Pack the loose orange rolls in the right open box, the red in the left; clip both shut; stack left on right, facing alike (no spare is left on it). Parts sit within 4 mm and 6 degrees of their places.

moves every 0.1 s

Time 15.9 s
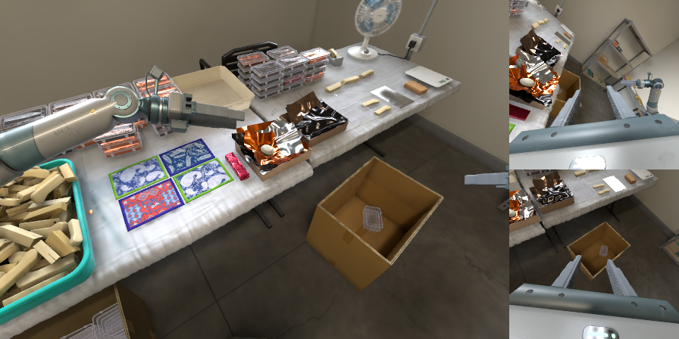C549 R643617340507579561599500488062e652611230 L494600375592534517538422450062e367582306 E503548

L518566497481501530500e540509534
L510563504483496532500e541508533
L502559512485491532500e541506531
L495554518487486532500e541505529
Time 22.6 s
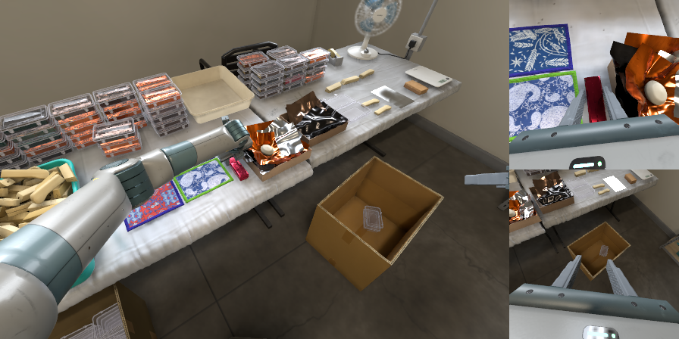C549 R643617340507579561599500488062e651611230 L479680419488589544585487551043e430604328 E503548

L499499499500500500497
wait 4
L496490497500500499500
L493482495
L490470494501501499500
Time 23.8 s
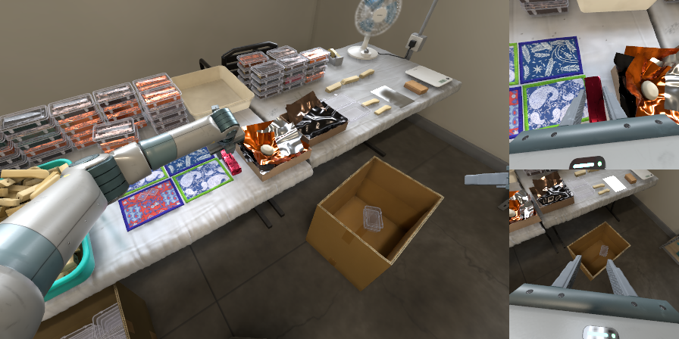C549 R643617340507579561599500488062e651611229 L472665414490589545587486547042e417600328 E503548

L451457462498511503500
L448458459498512503500
L447459458498512503500
L447459457498512503500
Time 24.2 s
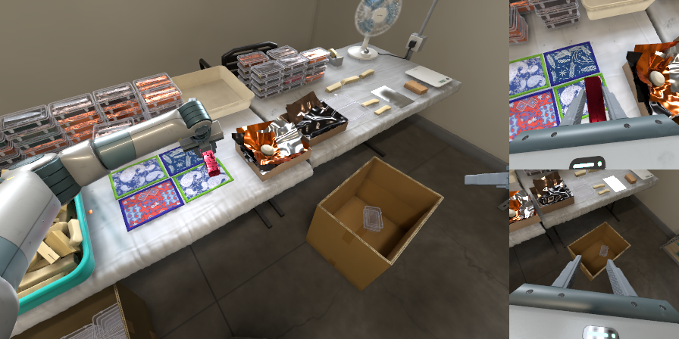C549 R643616340507579561599500488062e651611230 L457652402493589545593490536042e396595322 E503548

L447459458498512503500e436471472
L447459458499512503500
L446459458499512503500
L446459457499512503500
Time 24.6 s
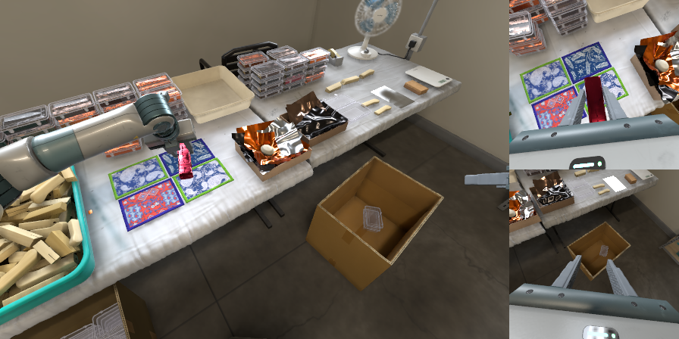C549 R643617340507579561599500488062e651611230 L441640389495589545597493524042e376586313 E503548

L447459457498512504500
L447459457498512504500
L447459458499512504500
L447459458499512503500
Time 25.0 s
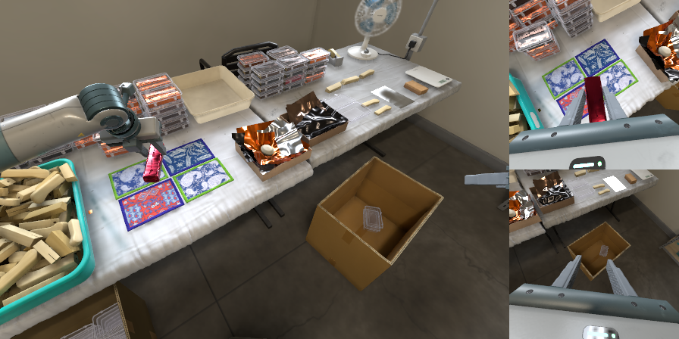C549 R643616340507579561599500488062e652611230 L425627377497589545599497511042e360577299 E503548

L450461460499512503500
L463471469499509502500
hold
L491492492
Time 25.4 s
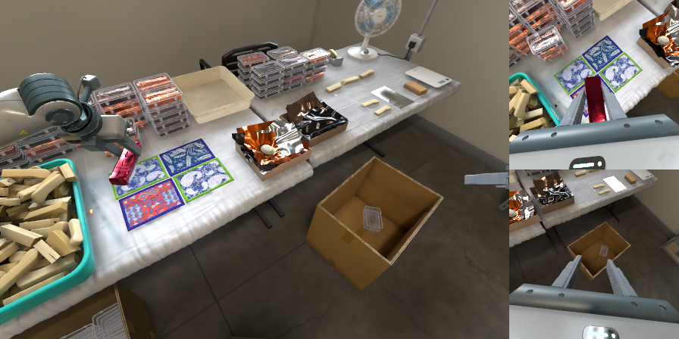C549 R643616340507579561599500488062e652611230 L414619369500590544600499502042e349569286 E503548

hold
hold
hold
E501500
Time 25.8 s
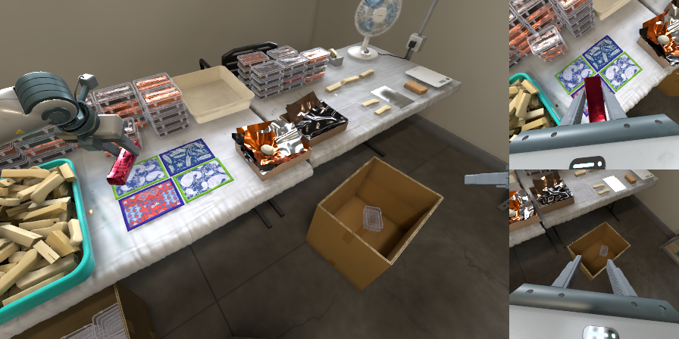C549 R643616340507579561599500488062e652611230 L414618368500590544600499502042e348568285 E503548

E514501
E538502
E570505
E601507
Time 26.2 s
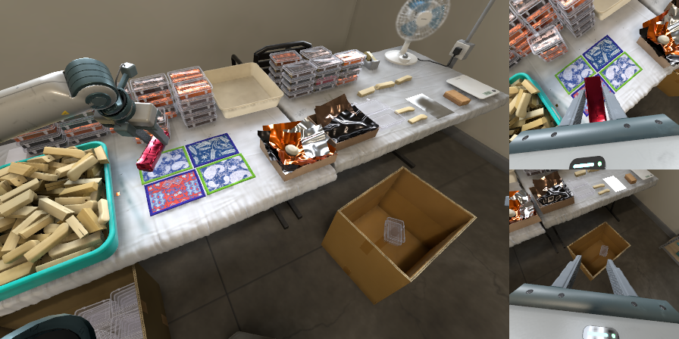C549 R661616314518579559596500471062e650611204 L440618382507590543599499484042e361568311 E513549

E628510
E647511
E658512
E659512
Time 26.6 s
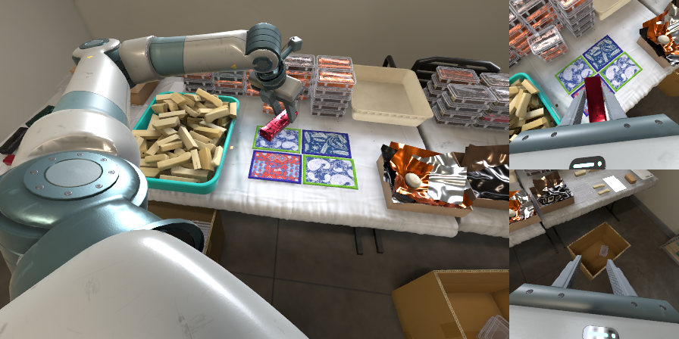C552 R681615207549579538561500421062e609610123 L540617390531590531571499430042e435567378 E548552

E651512
L499499499 E633510
E607508
E575506
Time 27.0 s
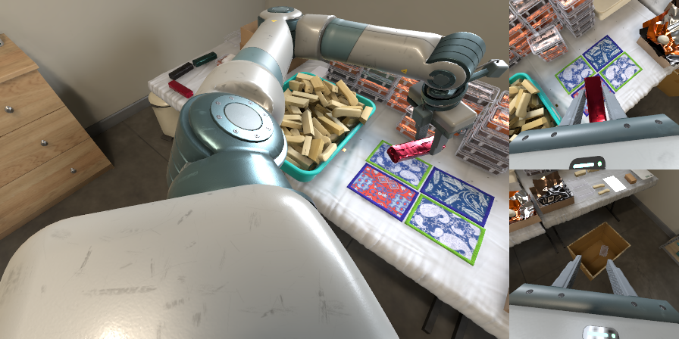C554 R643614116561579507511500401062e538609083 L619616346543590510524499403042e523566391 E580554

hold
hold
hold
hold
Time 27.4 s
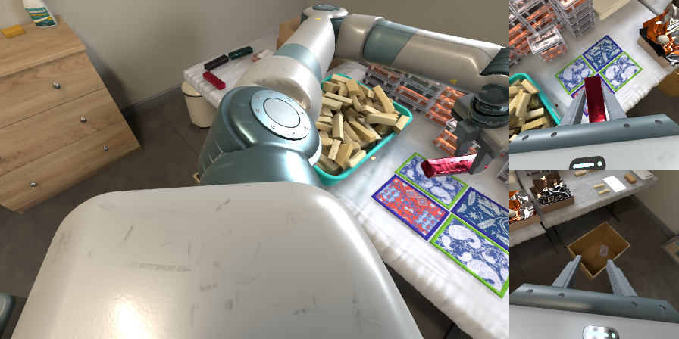C555 R631614103561579500501500400062e523609081 L630616334544590506514499401042e540566388 E586554

hold
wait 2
B499501500
B496503500
B490507499
